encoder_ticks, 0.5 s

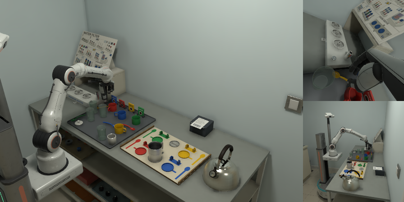R joints -16 28 88 24 44 -71, 693 280 85, 0 0 -100, 62 79 0, 22, tips 21 45 177, 33 88 178, 9 88 178, -14 57 94, -30 55 85. Torso joints 459. Base. Camera -514 -1250 1113, 66 58 -48, 66 -75 -1
1868,2371,3045,2320,2551,1241,22,21,45,177,33,88,178,9,88,178,-14,57,94,-30,55,85,459,0,0,2048

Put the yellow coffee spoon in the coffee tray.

1868,2378,3052,2335,2537,1231,23,22,44,177,34,89,178,9,89,178,-14,57,94,-30,56,85,459,0,0,2048
